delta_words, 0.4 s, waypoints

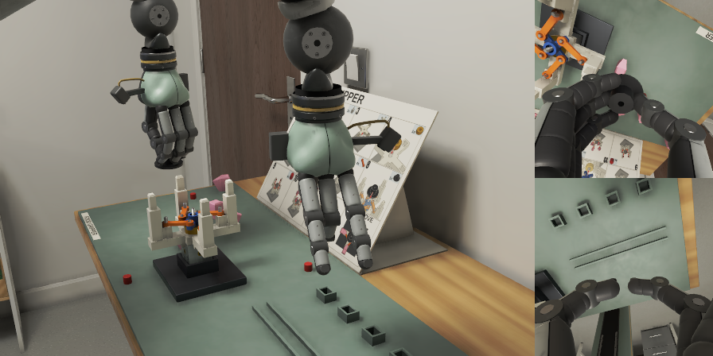R 53 296 654, 0 100 0, 18 0 -98, 8, tips 0 -13 129, 23 103 129, 0 12 131, -23 101 130. L -187 279 986, -1 100 1, -70 -1 71, 20, tips 0 17 144, 23 -12 145, 0 -21 147, -23 -12 145. Base. Camera 479, -1 32 95, 100 4 0

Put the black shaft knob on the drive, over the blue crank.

R right 1 open 1t500500500i500500500m500500500r500502499 L right 37 down 5 near 77 ccw 35 close 14t500496499i500499500m500511497r500499501 B500500500
